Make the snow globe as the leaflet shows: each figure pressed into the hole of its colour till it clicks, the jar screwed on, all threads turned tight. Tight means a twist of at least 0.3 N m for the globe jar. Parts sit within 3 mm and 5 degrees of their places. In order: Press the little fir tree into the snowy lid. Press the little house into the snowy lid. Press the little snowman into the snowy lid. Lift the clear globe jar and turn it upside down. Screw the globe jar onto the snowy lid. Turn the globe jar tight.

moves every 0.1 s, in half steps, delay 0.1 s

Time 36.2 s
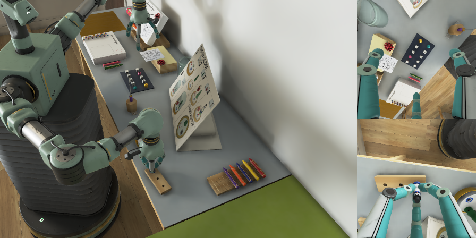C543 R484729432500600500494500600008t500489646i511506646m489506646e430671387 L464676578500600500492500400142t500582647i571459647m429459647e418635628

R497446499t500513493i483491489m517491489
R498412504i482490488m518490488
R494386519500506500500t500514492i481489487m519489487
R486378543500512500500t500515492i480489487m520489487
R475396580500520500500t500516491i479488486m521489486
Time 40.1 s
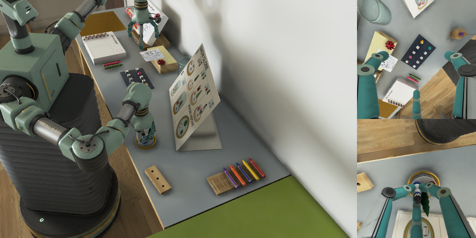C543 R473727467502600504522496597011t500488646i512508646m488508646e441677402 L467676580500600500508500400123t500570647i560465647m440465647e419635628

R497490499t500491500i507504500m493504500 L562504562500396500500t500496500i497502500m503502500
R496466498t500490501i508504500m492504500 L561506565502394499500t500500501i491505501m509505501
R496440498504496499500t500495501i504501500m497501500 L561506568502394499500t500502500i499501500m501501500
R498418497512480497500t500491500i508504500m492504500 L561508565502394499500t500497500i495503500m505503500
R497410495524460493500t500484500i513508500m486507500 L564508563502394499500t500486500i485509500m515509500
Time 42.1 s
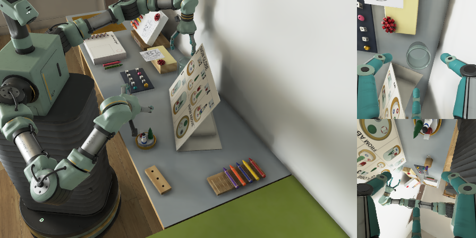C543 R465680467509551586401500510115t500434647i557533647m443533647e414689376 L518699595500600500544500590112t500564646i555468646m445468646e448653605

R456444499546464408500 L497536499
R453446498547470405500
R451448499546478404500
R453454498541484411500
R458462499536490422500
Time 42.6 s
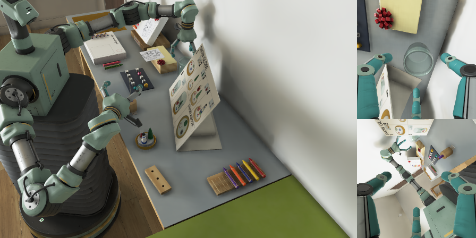C543 R456669467509517598418557498115t500434647i557533647m443533647e406703376 L518705595500600500541500591112t500564646i555468646m445468646e448657606

R471474500524494447500
R481484501516498470500
hold
hold
hold
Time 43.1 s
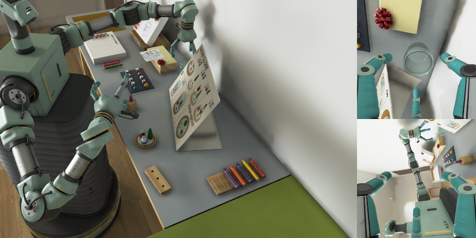C543 R452665467509500600438578505115t500434647i557533647m443533647e403710378 L518705595500600500541500591112t500564646i555468646m445468646e448657606

R498498501
hold
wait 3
L497498502
hold
hold
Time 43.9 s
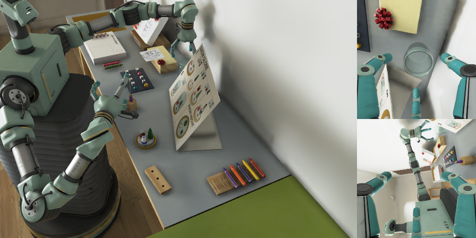C543 R452665467508500600438578505115t500434647i557533647m443533647e403710378 L518705595500600500541500591112t500564646i555468646m445468646e448657606

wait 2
L501506497
L502518496
L504542495
L504562495
L502574496
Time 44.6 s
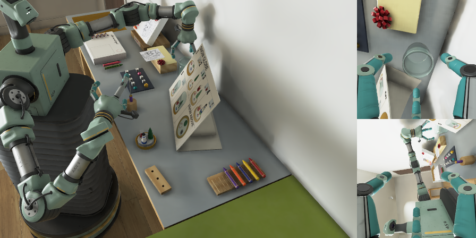C543 R452665467508500600438578505115t500434647i557533647m443533647e403710378 L518709595500600500541500591112t500564646i555468646m445468646e449660605

L499574498
L497558499
L497540499
L497520499
hold
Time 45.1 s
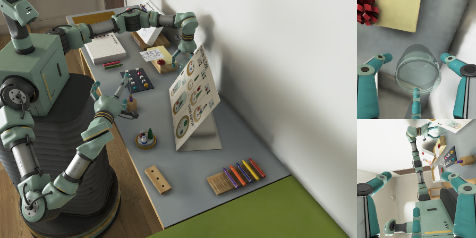C543 R452665467508500600438578505115t500434647i557533647m443533647e403710378 L519721595500600500541500591112t500564646i555468646m445468646e449666606

hold
Lt500494500i496503500m504503500
Lt500486500i489506500m511506500
Lt500488500i489506500m511506500
Li489506500m511506500
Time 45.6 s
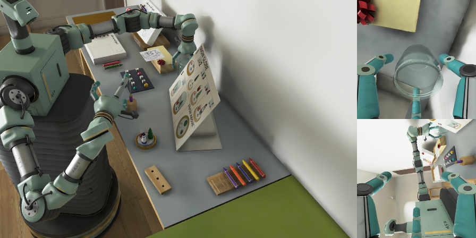C543 R452665467508500600438578505115t500434647i557533647m443533647e403710378 L519722595500600500541500591095t500555646i549472646m451472646e449667606

Lt500508500i489506500m511506500
Lt500510500i500500501m511506500
Lt500499500i493504499m507504499
Lt500483499i479511496m519510496
Lt500472497i467518490m529516490
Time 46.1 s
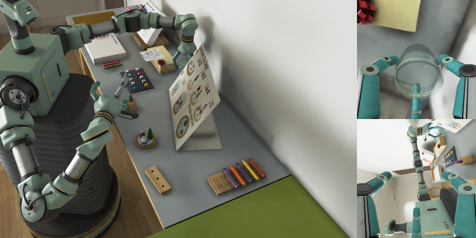C543 R452665467508500600438578505115t500434647i557533647m443533647e403710378 L519722594500600500541500591085t500557647i543476647m461479646e449667606

Lt500473496i465520488m532517488
hold
hold
R499498513 L497488499
R501498523 L497474499
R501498530 L497436499
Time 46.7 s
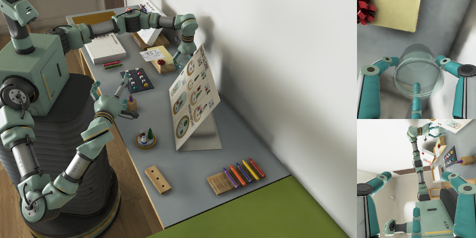C543 R452665469508500600437578505115t500434647i557533647m443533647e404710378 L519721595500600500541500591082t500554646i542476646m461479646e449666606

R501496526 L493398500499500498500
R501498519 L477364499490500500500
R498498511 L453354496478500500500
R497496507 L417364489463500503500
R497496507 L386386481453500506500
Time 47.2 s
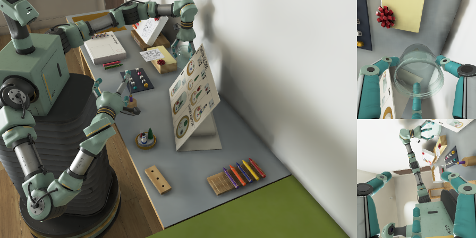C543 R453665472508500600438578505115t500434647i557533647m443533647e407711380 L514700594500600491541508591082t500554646i542476646m461479646e445655610

L363408473446500506500m532516488
R499498506 L349424463443502505500
R499498506 L346434448443502505500
R499498506 L347440435441502506500
R499498506 L354444421442500508500
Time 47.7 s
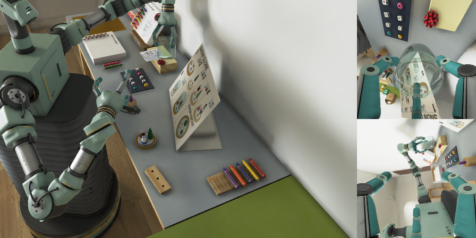C543 R453665474508500600438578505115t500434647i557533647m443533647e407711380 L488685585497590457541540582082t500554646i542476646m462479646e427659630

R498498504 L364446407442500508500
R498498504 L378450389441500506500
R498498504 L394452374441500506500
R498498504 L413456358440500507500
R498498504 L431458346440502507500
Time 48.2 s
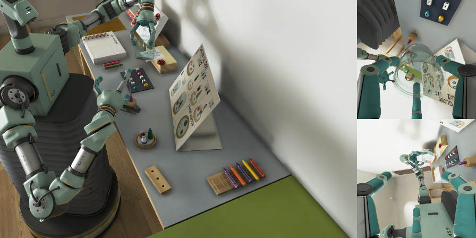C543 R453665475508500600438578505115t500434647i557533647m443533647e408711381 L466675564495569427540568561082t500554646i542476646m462479646e416669638

R498498504 L453462339440502507500m532515489
R498498504 L470464332440500507500
R498498504 L484468327440500507500
R498498504 L490470325440500507500
R499498506 L488472326438500506500
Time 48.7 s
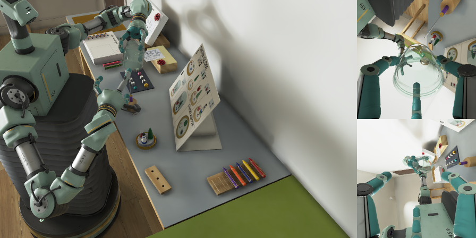C543 R453665476508500600438578505115t500434647i557533647m443533647e409711381 L460669532492537407537587532082t500554646i542476646m462479646e423679633

R498498508 L483472330438500506500
R499498520e517508518 L474474346444500507500
R499496537 L469478369451500507500
R502496559 L472484410465498505500
R504496577
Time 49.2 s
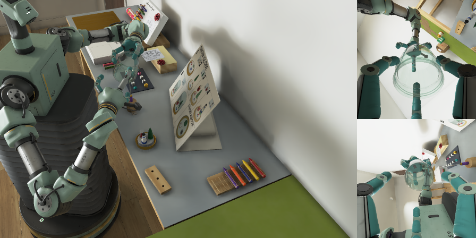C543 R453665480508500600438578505115t500434647i557533647m443533647e412711384 L456664504491504400535594501082t500554646i542476646m462479646e435692620

R504498573 L491494480
R501498555t500506500i497498500m503498500
R500498532t500513500i490494500m510494500 L496496498
Rt500512500m510494500
Ri490495500m510494500
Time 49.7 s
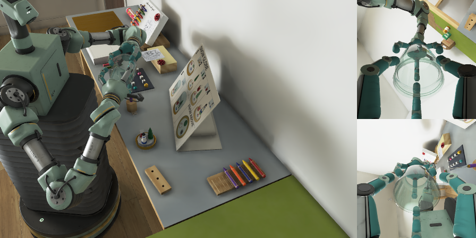C543 R454665490508500600438578505096t500445647i549528647m451528647e418711389 L455663502492500400534594497082t500554646i542476646m462479646e436694618

Rt500503500i490494500m510494500 Li465518488
Rt500503500i490494500m510494500
Rt500505500i501500500m499501500
Rt500502500i501501500
Rt500505500i486493498m514493498
Rt500515498i472484493m529484493
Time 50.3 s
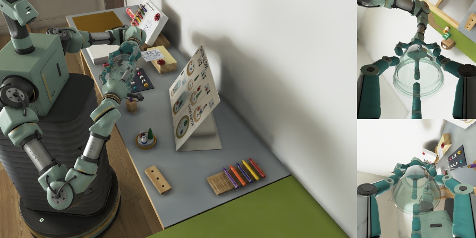C543 R454665490508500600438578505084t500450647i543524647m456524647e418711389 L455663501492500400534594497082t500554646i542476646m462479646e436694618

Rt500524495i463479487m538479487
Ri464481488m537481488
Rt500524495
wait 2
Lt500487499i481510496m517508496
Lt500501500i500500501m500500501
Lt500501500i501499500m499499500
Lt500502500i502499500m498499500
Lt500503500i502498500m498498500
Lt500507500i507495500m490494500
Lt500508500i508495500m488492500
R496496501 Lt500503500
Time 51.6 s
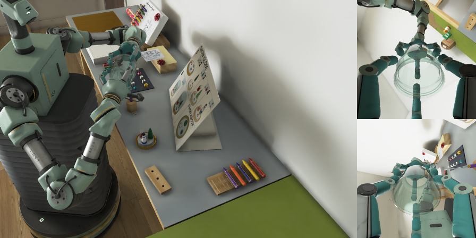C543 R454665490508500600438578505082t500451646i543524646m457524646e418711389 L455663501492500400534594497097t500562646i548472647m454474647e436694618

Ri463482488 Lt500498500
hold
hold
Lt500499500
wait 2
L497498502
L498498504
R498496494 L499498523
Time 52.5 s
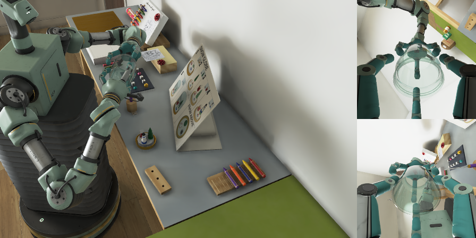C543 R454665490508500600438578505082t500451646i543524646m457524646e418711389 L455663502492500400534594497106t500561646i552470647m448470646e436694618

R496496483499498498500 L503498554
R500498471493498490500 L503496590
R505502465481498476500i463483488m537482488 L502492620
R514506464470496460500 L498484642
R523510470460494445500 L491476657
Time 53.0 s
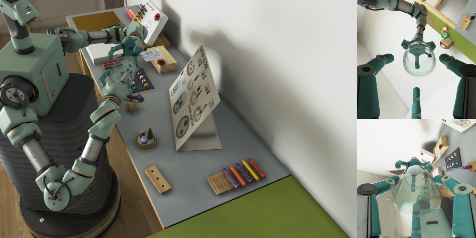C543 R455666485508506600445584499082t500451646i543524646m457524646e417708386 L456663518493500400534594497106t500561646i552470647m448470646e425695628

R528512474453488435500 L485472655e402482569
R531514479448484431500 L484472644e410476559
R531516479447480430500 L486478611
R531518479447476430500 L490484570
R530518480447472432500
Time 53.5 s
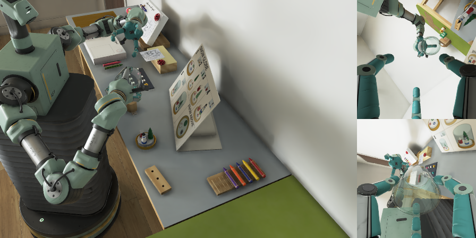C543 R461670481507535594487593466082t500451646i543524646m457524646e422694384 L454659543493500400534594497106t500561646i552470647m448470646e408691639

R530520480448466434500
R528520481447462437500
R528522484447458440500
R526524485449454443500 L497498499
R524524486448450446500
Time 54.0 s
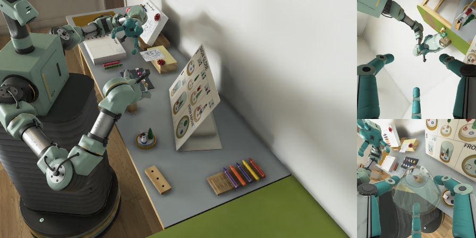C543 R468676477505565576539569439082t500451646i542524646m457524646e428679386 L454658544492500400534594497106t500561646i552470647m448470646e407690640

R523528487448446448500
R523528487450442452500
R521530488450440455500
R518532490450436459500
R515534490451434463500i463484488m537483488
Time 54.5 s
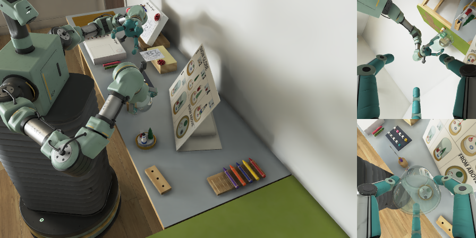C543 R472682475504583555575534443082t500451646i542524646m457524646e433665391 L454658544492500400534594497106t500561646i552470647m448470646e407690640

R512536492450432469500
R512536492450430473500
R509538496450428476500
R508538497452426479500
R504540499453424484500
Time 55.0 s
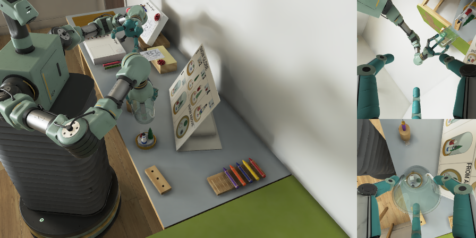C543 R474691473501597526597505478082t500451646i542525646m457524646e438654400 L454658544492500400534594497106t500561646i552470647m448470646e407690640

R503538501454428490500
R502534499459434494500
R500526500467450498500
R499514498480468499500
hold
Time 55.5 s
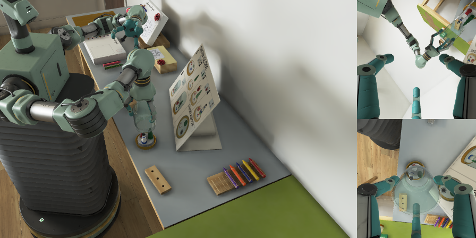C543 R475698473500600500598500519082t500451646i542525646m457524646e442646410 L454658544492499400534594497106t500561646i552470647m448470646e407690640

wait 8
R498496497 L498498497
hold
hold
R496504498501500502500
R496518498502500503500 L496496498
